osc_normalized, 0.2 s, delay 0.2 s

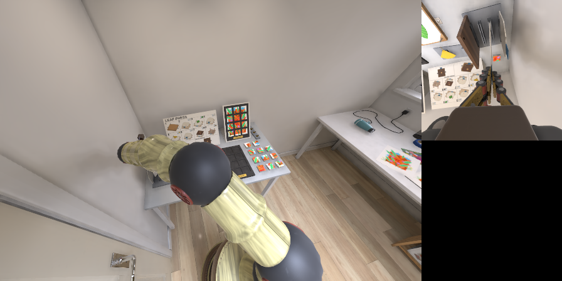R 574 508 272, 58 8 -81, -7 100 5, 1. Base. Camera 57 194 928, 68 -5 -73, -6 -100 1

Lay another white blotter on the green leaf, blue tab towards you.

[-0.058, -0.279, 0.156, 0.128, -0.139, -0.384, 1.00, 0.000, 0.000, 0.000]
